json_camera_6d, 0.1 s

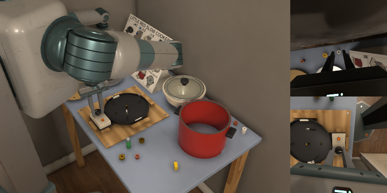R -220 68 1318, 3 78 63, -89 31 -33, 29. L -251 -258 1723, -6 69 72, 82 -38 43, 33. Base. Camera 961, -2 -77 -64
{"right": {"position": [-0.220, 0.068, 1.318], "rotation": [0.453, 0.552, -0.700, -0.891, 0.307, -0.334], "gripper": 0.029}, "left": {"position": [-0.251, -0.258, 1.723], "rotation": [-0.573, -0.616, 0.540, 0.817, -0.380, 0.433], "gripper": 0.033}, "base": [0.000, 0.000, 0.000]}

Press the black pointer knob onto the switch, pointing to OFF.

{"right": {"position": [-0.218, 0.071, 1.328], "rotation": [0.459, 0.555, -0.694, -0.888, 0.320, -0.331], "gripper": 0.000}, "left": {"position": [-0.251, -0.258, 1.724], "rotation": [-0.573, -0.617, 0.540, 0.817, -0.379, 0.434], "gripper": 0.033}, "base": [0.000, 0.000, 0.000]}
